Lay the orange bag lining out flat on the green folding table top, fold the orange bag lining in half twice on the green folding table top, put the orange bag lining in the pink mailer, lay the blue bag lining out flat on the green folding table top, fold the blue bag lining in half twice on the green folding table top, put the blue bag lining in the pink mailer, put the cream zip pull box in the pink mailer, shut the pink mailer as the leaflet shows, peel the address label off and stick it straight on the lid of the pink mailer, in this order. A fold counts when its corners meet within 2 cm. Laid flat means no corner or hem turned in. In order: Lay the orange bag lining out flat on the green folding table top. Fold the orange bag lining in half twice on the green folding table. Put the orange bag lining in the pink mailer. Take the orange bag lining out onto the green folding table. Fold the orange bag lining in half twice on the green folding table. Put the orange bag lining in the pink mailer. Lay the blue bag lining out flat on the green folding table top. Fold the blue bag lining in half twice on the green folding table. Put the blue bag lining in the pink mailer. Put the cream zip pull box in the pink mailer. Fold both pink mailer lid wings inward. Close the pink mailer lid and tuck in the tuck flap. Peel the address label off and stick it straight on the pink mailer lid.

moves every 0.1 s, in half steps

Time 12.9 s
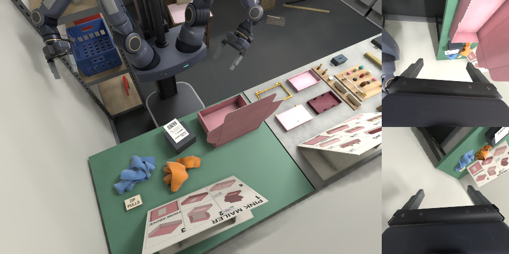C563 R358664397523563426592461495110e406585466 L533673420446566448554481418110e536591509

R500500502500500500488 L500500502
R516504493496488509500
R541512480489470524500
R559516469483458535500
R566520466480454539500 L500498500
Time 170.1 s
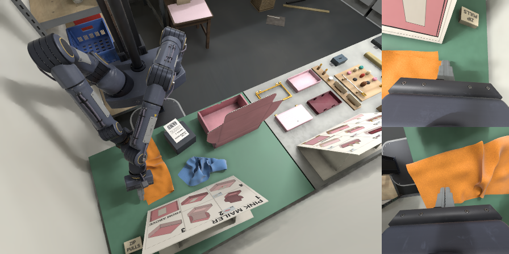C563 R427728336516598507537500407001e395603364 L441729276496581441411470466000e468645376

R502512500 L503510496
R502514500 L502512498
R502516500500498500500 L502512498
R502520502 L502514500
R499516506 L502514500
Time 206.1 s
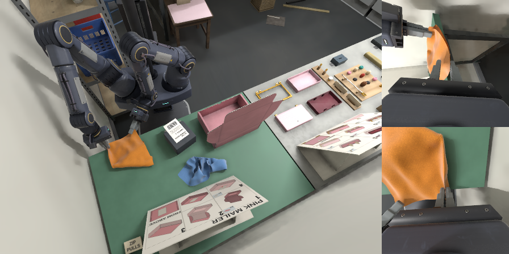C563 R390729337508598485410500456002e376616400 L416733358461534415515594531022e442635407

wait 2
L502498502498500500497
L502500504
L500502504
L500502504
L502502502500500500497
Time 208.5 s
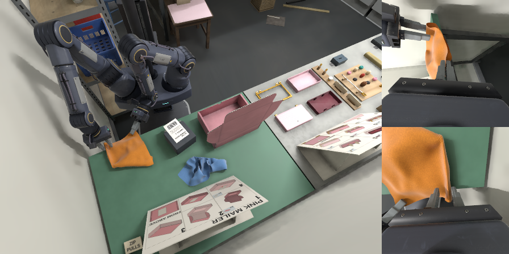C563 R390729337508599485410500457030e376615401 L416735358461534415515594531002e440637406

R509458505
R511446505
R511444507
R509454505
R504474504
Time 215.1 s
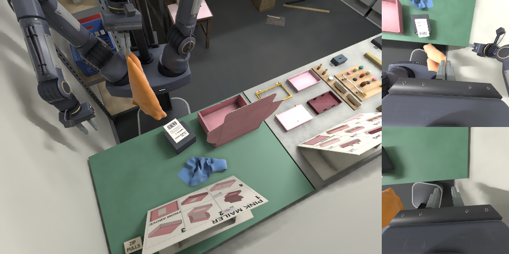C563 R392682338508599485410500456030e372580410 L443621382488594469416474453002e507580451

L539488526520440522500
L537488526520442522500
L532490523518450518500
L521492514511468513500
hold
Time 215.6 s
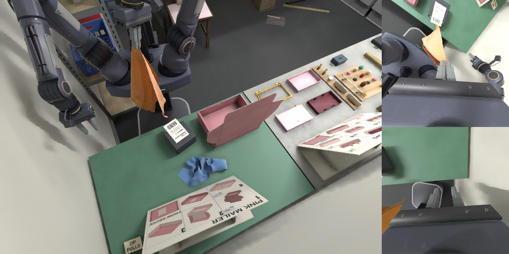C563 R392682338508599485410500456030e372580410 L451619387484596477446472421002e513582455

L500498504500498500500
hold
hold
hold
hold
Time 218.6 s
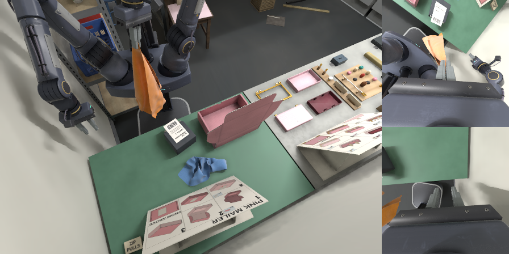C563 R392682338508599485410500456030e372580410 L451619387484596477446472421002e513582455

hold
hold
hold
hold
hold
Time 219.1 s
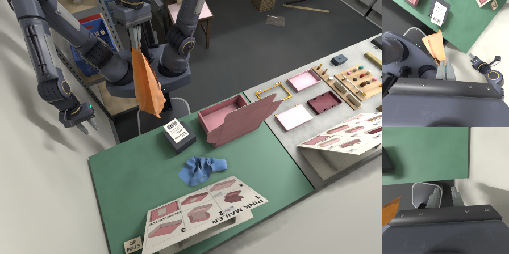C563 R392682338508599485410500456030e372580410 L451619387484596477446472421002e513582455

hold
hold
hold
hold
hold
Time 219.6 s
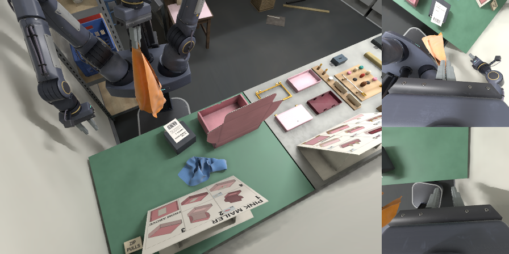C563 R392682338508599485410500456030e372580410 L451619387484596477446472421002e513582455

hold
hold
hold
hold
hold
hold
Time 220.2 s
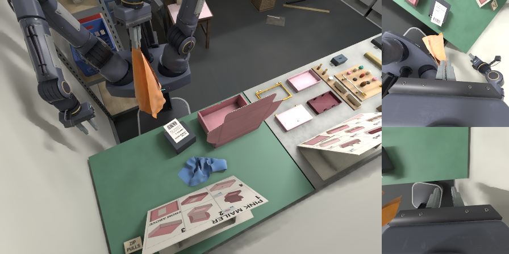C563 R392682338508599485410500456030e372580410 L451619387484596477446472421002e513582455

hold
hold
hold
hold
hold
hold
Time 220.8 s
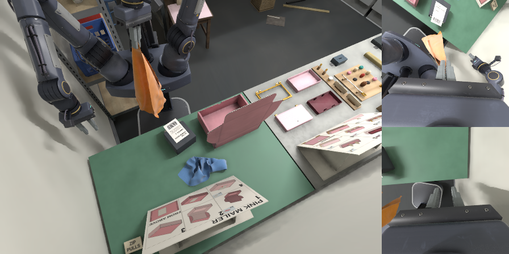C563 R392682338508599485410500456030e372580410 L451619387484596477446472421002e513582455

R500500504500498500500
R503500506502492502500
R505502508504486502500
R509502507508480501500
R511504511512474501500
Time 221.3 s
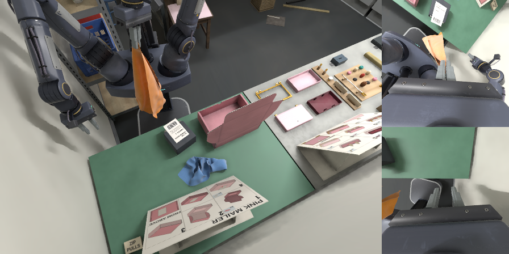C563 R393683339508599490416502446030e373580408 L451619387484596477446472421002e513582455

R515504513514466499500
R520506516516460496500e520504474
R524506518518456494500e523506472
R530504519519450490500e523508468
R532504521519444486500e519512464
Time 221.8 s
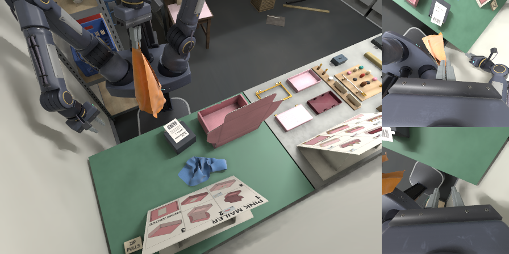C563 R400685343514599510443516419030e377582401 L451619387484596477446472421002e513582455

R536502522520440480500e518514460
R540500522520440474500e516516458 L500500502
R542496522519438468500e516518456
R544494522516436462500e514520456
R546492520514438458500e514522458
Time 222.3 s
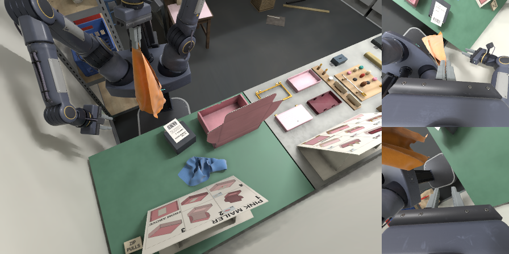C563 R410684348526590536500537407030e381586391 L451619387484596477446472421002e513581455

R546488518511440453500e512524457
R546486516509444449500e510526459
R542484514507450447500e506526461
R537482512505454447500e504526463
R533480509501460450500e503522468
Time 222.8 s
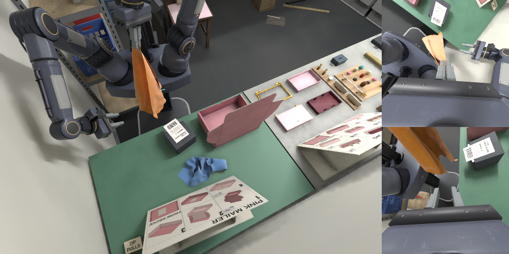C563 R421681351541571557557529423030e384592381 L451619387484596477446472421002e513582455

R529482507501466452500e503522470
R525482506499470454500e501522472
R520484504498476460500e500520478
R516486502499482468500e500516482
R510490503500488476500e501512486
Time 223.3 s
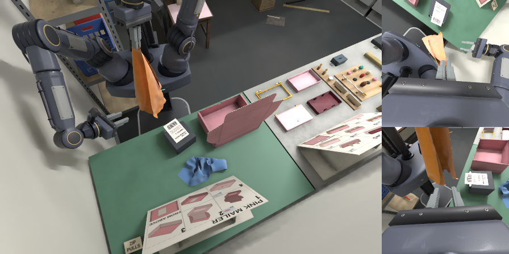C563 R427677352549555567579505439030e384597374 L451619387484596477446472421002e513582455

R506492501498492484500
R502496502499496492500
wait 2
R500498502
hold
R498498502
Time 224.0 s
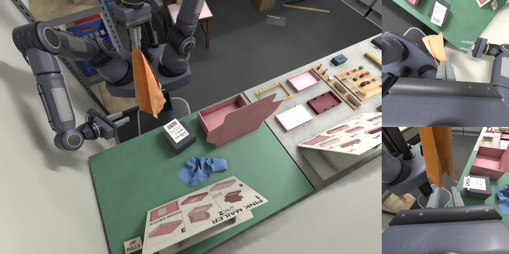C563 R427676352550553569581500441030e384598373 L451619387484596477446472421002e513582455

hold
hold
hold
R480516502491514511500 L498496502500494502500
R462534502482528522500 L498492502500488504500
R448544503477538528500 L496490502501486506500
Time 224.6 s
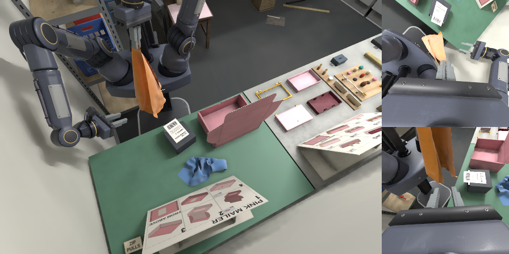C563 R423679352552560560575502433030e382595377 L450618387484596476450472418002e513581455

R444546504475540531500 L496490502501484506500
R442546502475540531500 L496490498501484506500
R442546502475540531500 L494490497501482506500
R440548504477540532500 L484488485501478508500
R439548510481542534500e493476549 L473488471499472510500
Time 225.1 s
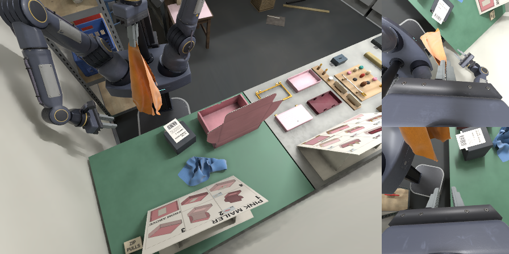C563 R409692352548583526545502411030e375587391 L449616386482595475465470411002e512581454

R436548518485542534500e498480544 L455486448499464512500
R436548524489542533500 L441486432501458514500
R435548529491544535500 L432484420502454516500
R439546530493544535500 L433484414500452516500
R454538527497546526500 L445488413500454516500
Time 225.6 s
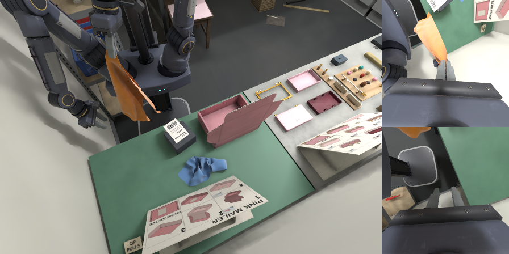C563 R392705358526596503507501400030e376583399 L434612367482593469503469405002e496578442

R476530520498548520500 L459492412498458516500
R497518514499550512500 L477496408497462514500
R515510511501548506500 L491498406495466513500
R523506510500548502500e536496502 L497500410495468513500
R527504509500550500500e539496504 L499500410495466513500
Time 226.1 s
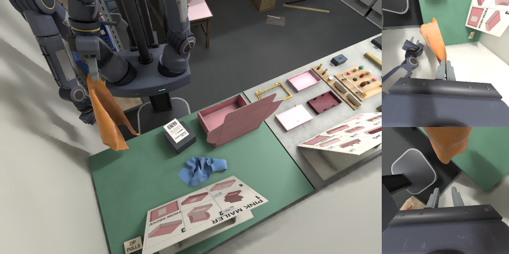C563 R392710361516598494463500407030e383582400 L428612343482591462539471413002e481580427

R529502507498550498500e535496507 L499500414495468513500
R531500505496552496500 L500502420495470511500
R534490499489552493500 L500500438497478508500
R540482494483550490500 L500500460497486506500
R543472492477548488500 L500498482498492502500
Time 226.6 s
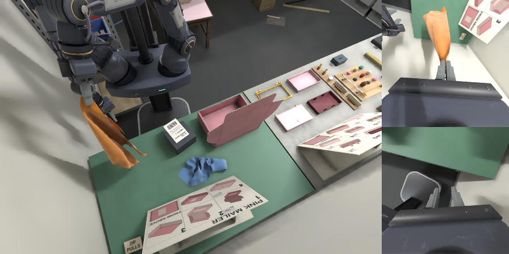C563 R400709361515597480426497433030e389580405 L427612324484588456560473425002e473584416

R545468489473546487500
R545464487471546487500
R543464486468546485500
R543462488469544487500
R541460486469544487505 L500498502
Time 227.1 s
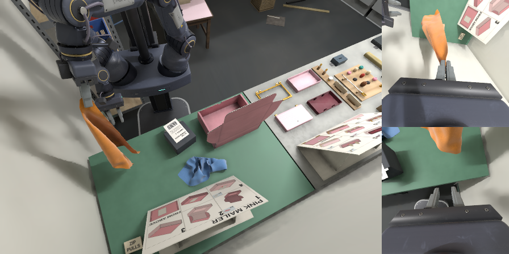C563 R411700357511586450404495471030e386578413 L427612323485588455561473425002e472585415

R541452486467542489500
R539444484465542491500
R539432484461538496500
R537424484458536500497
R533418485456536504500
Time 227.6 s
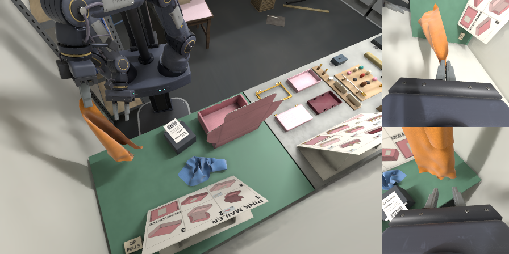C563 R421685353493565424400498508035e399578423 L427612323485588456561473425002e472585415

R533414485456534506500
R529420487460530506500
R525432489466526505500
R516458494478518504500
hold
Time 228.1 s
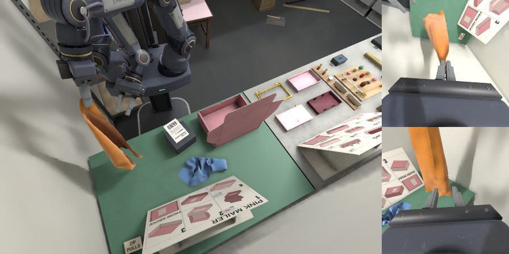C563 R428667350470538413406500533032e412581431 L428612323485588455561473425002e472585415

R500496500
hold
hold
hold
hold
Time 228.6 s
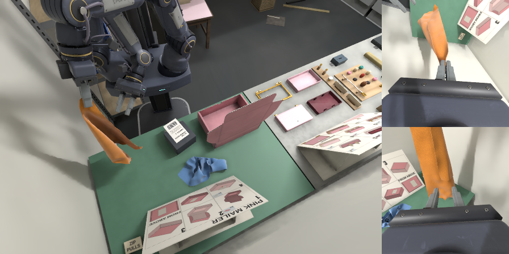C563 R428667350469537413406500533032e413581431 L427612323485588455561473425002e472585415

hold
hold
hold
hold
hold
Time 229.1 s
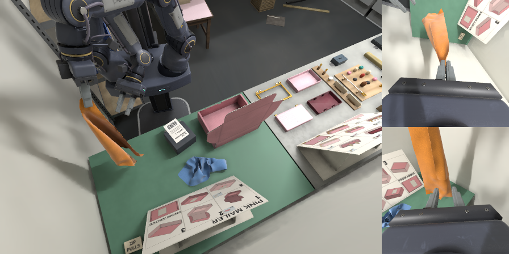C563 R428667350469537413406500533032e413581431 L427612323485588455561473425002e472585415

hold
hold
hold
hold
hold
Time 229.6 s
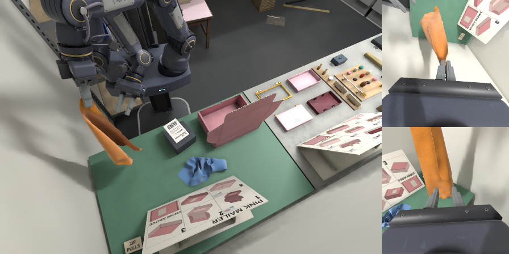C563 R428667350469537413406500533032e413581431 L427612323485588455561473425002e472585415

hold
hold
hold
hold
hold
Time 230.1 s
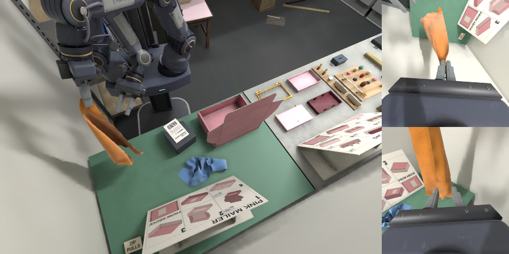C563 R428667350469537413406500533032e413581431 L427612323485588455561473425002e472585415

hold
hold
hold
hold
hold
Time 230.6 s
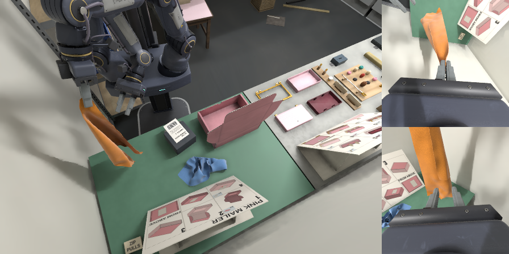C563 R428667350469537413406500533032e413581431 L427612323485588455561473425002e472585415

hold
L500498502501514490500
L500498504500530478500
L498500502501538472500
L498500502501540470500
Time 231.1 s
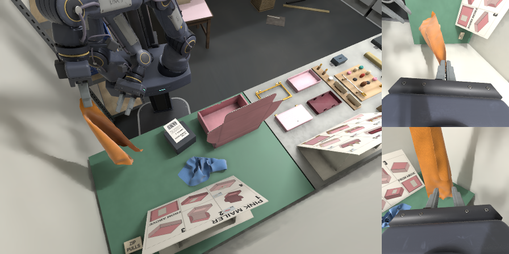C563 R428667350469537413406500533032e413581431 L428612323488590458543467416002e470587412

L498500502501540470500
L500498504501540470500
L500498504503542468500
L500498502501540470500
L500500502501540468500
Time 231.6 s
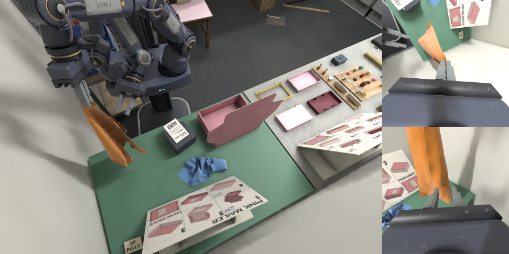C563 R428667350469537413406500533032e413581431 L427612323499592462500462408002e464591407

L500498504501540468500
L500498504501540468500
L500498502499540468500
L500500502499538468500
L500500502499538468500
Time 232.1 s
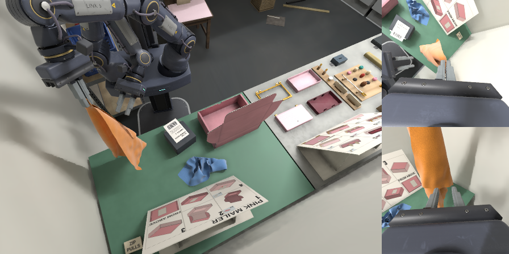C563 R428667350469537413406500533032e413581431 L428612323512591460458468415002e459594406

L500498502499538468500
L500496504497540466500
L500498504497540466500
L500498504499538468500
L502498502499538468500
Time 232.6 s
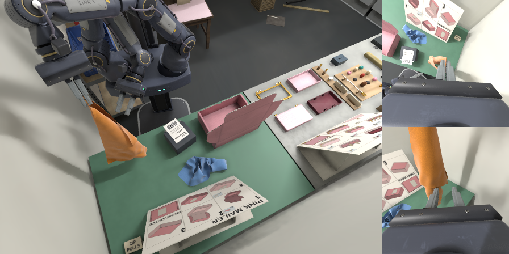C563 R428667350469537413406500533032e413581431 L427612323523585453424485437002e457592410

L502498502499538468500
L500498502499538468500
L500498502499538468500
L500498502497536468500
L500498504497532472500
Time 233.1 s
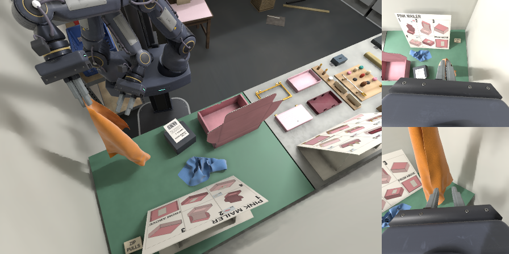C563 R428667350469537413406500533032e413581431 L428612323528577443406509466002e459588415

L500498504498522480500
hold
hold
L498500502
hold
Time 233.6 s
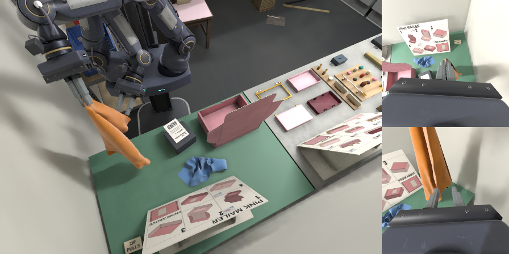C563 R428667350469537413406500533032e413581431 L428612323529574439405517475002e460587417

hold
hold
hold
hold
hold
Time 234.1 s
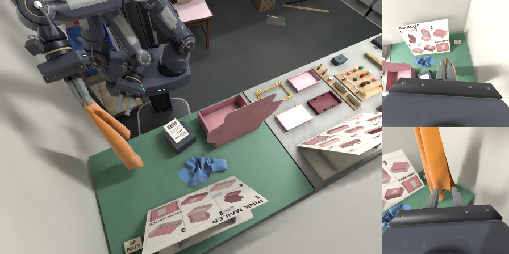C563 R428667350469537413406500533032e413581431 L427612323529574439405517475002e460587417

hold
hold
hold
hold
hold
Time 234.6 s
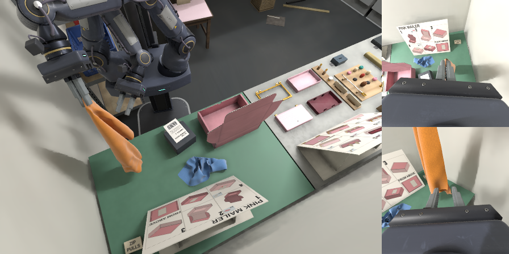C563 R428667350469537413406500533032e413581431 L427612323529574439405517475002e460587417

hold
hold
hold
hold
hold
